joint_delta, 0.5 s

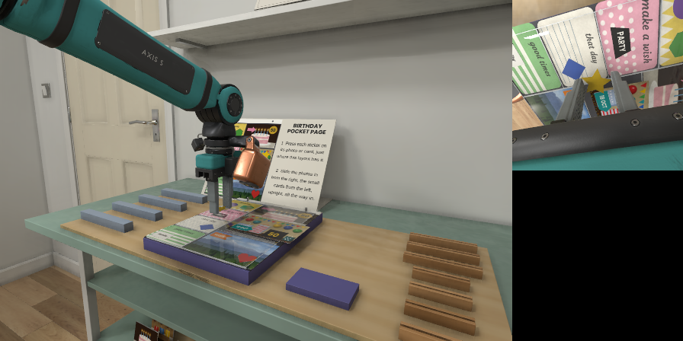R joints 21 2 109 0 69 85, 615 -214 79, 0 1 -100, 96 -29 0, 37. Camera -8 -464 288, 95 26 -19, 26 -97 0

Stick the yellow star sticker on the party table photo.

R616570419496510391497
